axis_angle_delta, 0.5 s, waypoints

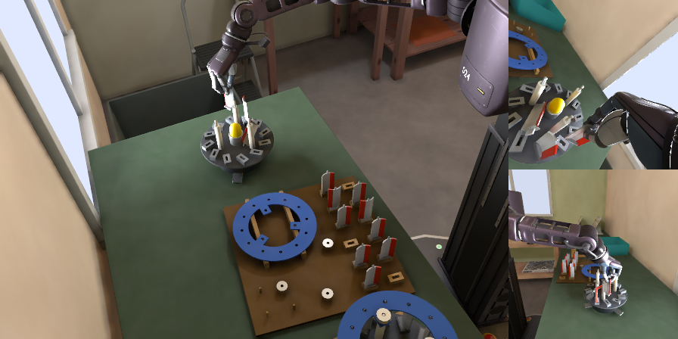R 618 -329 1047, 3 1 -100, 83 55 3, 0, tips 12 32 104, 19 43 106, 5 45 105, -8 35 49, -18 34 45. Base. Camera 669 730 1853, -6 -68 -73, -98 18 -9

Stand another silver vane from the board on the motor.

position: 0.0 0.0 -2.5; rotation: -0.65 -0.76 0.09 0.2; thumb: 0.1 0.7 -0.2; index: 0.0 0.0 -0.1; middle: 0.0 -0.2 -0.1; ring: 0.0 -0.1 0.1; little: 0.0 0.0 0.0
base: 0.0 0.0 0.0
